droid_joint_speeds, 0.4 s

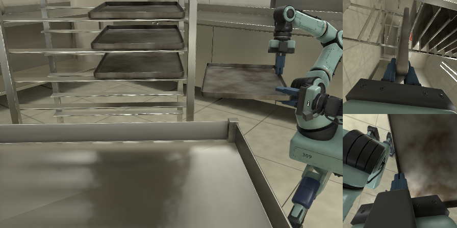R joints 9 -83 -17 132 -22 102 -59, -106 -302 927, 23 12 -97, 48 -88 1, 3. L joints 23 57 79 140 -22 -17 -147, 129 -210 917, -8 -100 0, -1 0 100, 24. Torso joints 157. Camera 1202 145 1297, -73 -56 -39, -61 80 0

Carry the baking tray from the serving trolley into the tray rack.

[-0.01, 0.33, -0.36, -0.26, -0.16, -0.16, -0.45, 1.00, -0.44, -0.15, -0.25, -0.10, 0.19, -0.37, -0.01, 1.00, -0.001]
